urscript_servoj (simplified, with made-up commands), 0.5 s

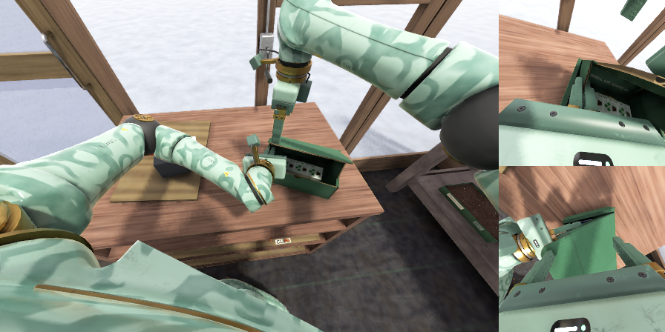R joints 108 -8 -85 57 134 -120 15, 537 79 217, 0 0 -100, 100 3 0, 110. L joints 78 29 -101 124 37 -123 153, 526 96 110, 92 7 -38, 13 -98 16, 2. Torso joints 254. Base. Camera 171 28 501, 56 22 -80, 37 -93 0
right: servoj([1.8825, -0.1400, -1.4869, 1.0000, 2.3415, -2.0875, 0.2610])
right: rq_move(0)
left: servoj([1.3579, 0.5051, -1.7550, 2.1641, 0.6511, -2.1535, 2.6677])
left: rq_move(250)
set_torso([0.254])
set_base([0.000, 0.000, 0.0000])

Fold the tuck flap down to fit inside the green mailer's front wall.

right: servoj([1.8829, -0.1385, -1.4867, 1.0020, 2.3401, -2.0866, 0.2619])
left: servoj([1.3546, 0.5074, -1.7533, 2.1697, 0.6463, -2.1549, 2.6735])
left: rq_move(185)
set_base([0.000, 0.000, -0.0002])
